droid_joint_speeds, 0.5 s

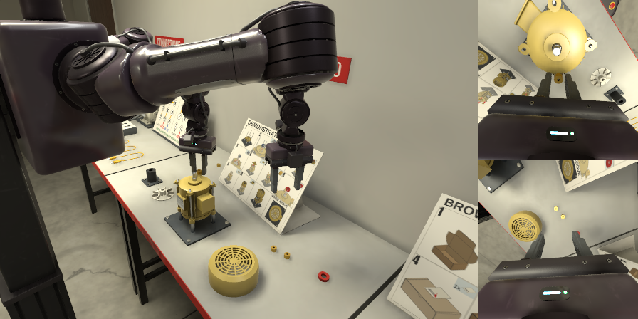R joints 120 62 -131 108 -73 9 72, 446 -331 242, 0 0 -100, 87 -49 0, 56. L joints 95 12 -110 101 -70 1 29, 404 -4 177, 0 -1 -100, -51 86 0, 27. Torso joints 858. Base. Camera -110 -711 635, 64 64 -43, 71 -70 2

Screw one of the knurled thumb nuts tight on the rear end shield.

[0.00, 0.00, 0.00, 0.00, 0.00, 0.00, 0.00, 0.49, 0.00, -0.01, -0.01, 0.00, 0.00, 0.00, 2.23, 0.76, 0.000, 0.000, 0.000, 0.000]
